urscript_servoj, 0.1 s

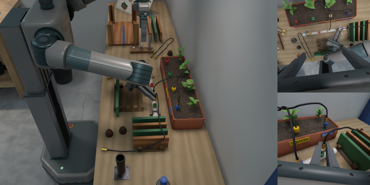R joints 85 19 -127 125 -149 115 149, 577 -197 107, 72 -47 -50, -55 -84 0, 15. L joints 111 8 -80 92 -69 101 -93, 520 -55 437, 0 0 -100, 0 -100 0, 128. Torso joints 797. Base. Camera 439 -1171 1055, 4 73 -68, 100 -6 0
servoj([1.4881, 0.3277, -2.2139, 2.1814, -2.5975, 2.0016, 2.5963]) # right
rq_move(225) # right
servoj([1.9370, 0.1465, -1.4035, 1.6027, -1.1973, 1.7691, -1.6163]) # left
rq_move(0) # left
set_torso([0.797])
set_base([0.000, 0.000, 0.0000])

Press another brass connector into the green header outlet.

servoj([1.4581, 0.3060, -2.2305, 2.1474, -2.6231, 2.0065, 2.6074]) # right
rq_move(255) # right
servoj([1.9368, 0.1472, -1.4031, 1.6035, -1.1974, 1.7685, -1.6161]) # left
set_base([0.000, 0.000, -0.0001])
